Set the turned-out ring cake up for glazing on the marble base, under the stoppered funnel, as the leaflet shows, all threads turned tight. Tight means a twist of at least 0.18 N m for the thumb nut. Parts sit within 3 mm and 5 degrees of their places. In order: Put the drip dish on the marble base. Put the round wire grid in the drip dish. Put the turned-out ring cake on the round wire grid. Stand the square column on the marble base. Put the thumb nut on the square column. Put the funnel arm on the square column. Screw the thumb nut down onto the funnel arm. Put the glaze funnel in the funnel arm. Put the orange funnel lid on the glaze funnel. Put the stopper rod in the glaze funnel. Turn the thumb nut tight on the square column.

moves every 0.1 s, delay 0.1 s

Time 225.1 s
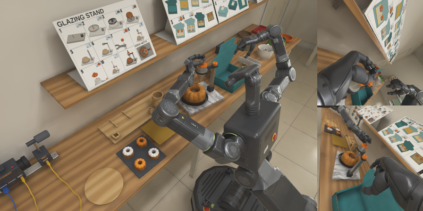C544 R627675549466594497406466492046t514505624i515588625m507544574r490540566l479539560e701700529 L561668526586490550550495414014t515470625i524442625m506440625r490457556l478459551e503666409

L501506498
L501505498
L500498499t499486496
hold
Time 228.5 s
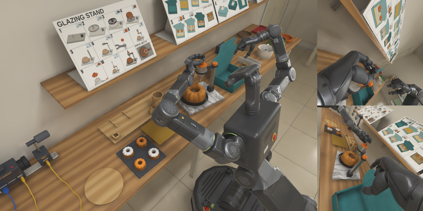C544 R627675549466594497406466492046t514505624i515588625m507544574r490540566l479539560e701700529 L561668526586493550550497414013t515469624i524441625m506441625r490457556l478459551e503666408

L499501501498500497500
L499503501
L500504499
L501506499
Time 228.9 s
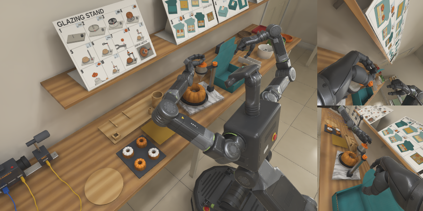C544 R627675549466594497406466492046t514505624i515588625m507544574r490540566l479539560e701700529 L561668526586491550550494414013t515469624i524441625m506441625r490457556l478459551e503666409

L501506498t500487497i498510497
L500499498
hold
hold
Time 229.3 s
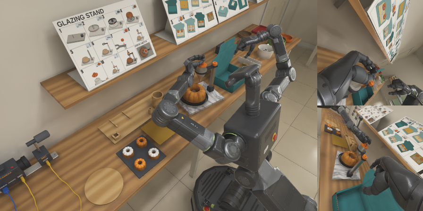C544 R627675549466594498406466492046t514505624i515588625m507544574r490540566l479539560e701700529 L561669526586491550550494414013t516469625i525441626m506441625r490457556l478459551e503667409

L500498499
hold
hold
L500495499
L500493499
